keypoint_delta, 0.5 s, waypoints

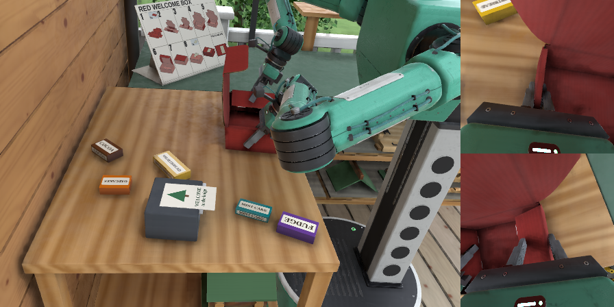R 120 527 1154, -43 90 -6, 7 10 99, 48. L 102 575 934, -57 82 2, 4 0 100, 12. Base. Camera 605, 5 55 83, 100 -8 0

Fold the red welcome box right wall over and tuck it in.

R485498545517465424512514428 L508513502493494497492494506
